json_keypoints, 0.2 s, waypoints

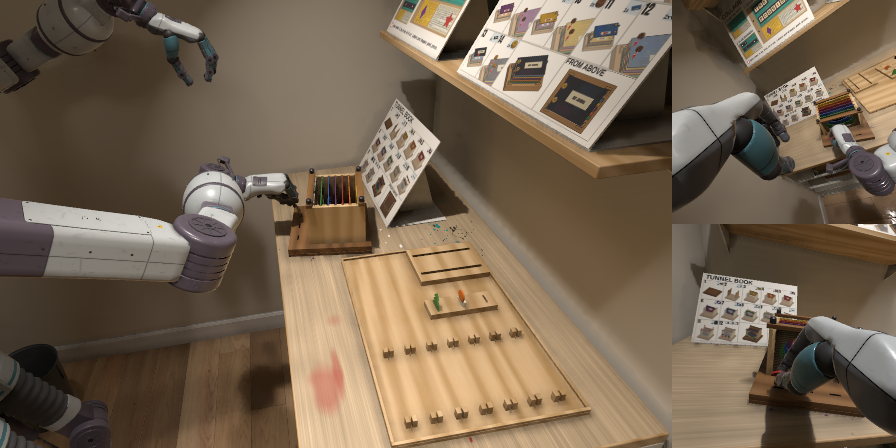R 767 266 87, 56 19 -80, 74 -55 39, 0, tips 22 48 153, 25 67 155, 9 55 79. L 588 394 461, 11 -1 -99, -99 11 -11, 30, tips 21 -33 153, 30 -83 155, 6 -83 155. Base. Camera 408 -855 746, 34 77 -54, 90 -44 -5
{"right": {"points": [699.4, 243.2, 183.2, 759.8, 271.8, 83.0, 774.6, 260.7, 90.8], "thumb": [21.8, 47.9, 152.7], "index": [25.2, 66.8, 154.8], "middle": [8.6, 55.5, 79.0]}, "left": {"points": [574.7, 394.6, 580.5, 563.4, 396.4, 458.5, 612.4, 390.7, 464.0], "thumb": [21.2, -32.8, 153.4], "index": [29.6, -82.8, 155.0], "middle": [5.8, -83.0, 154.7]}, "base": [0.0, 0.0, 0.000]}

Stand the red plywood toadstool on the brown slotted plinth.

{"right": {"points": [699.7, 243.1, 183.4, 759.9, 271.5, 83.1, 774.8, 260.2, 90.9], "thumb": [24.0, 58.0, 149.7], "index": [26.9, 56.7, 151.9], "middle": [8.6, 55.5, 78.9]}, "left": {"points": [574.7, 394.3, 580.8, 563.3, 396.2, 458.7, 612.5, 390.5, 464.2], "thumb": [21.4, -33.1, 153.5]}, "base": [-0.1, 0.0, 0.000]}
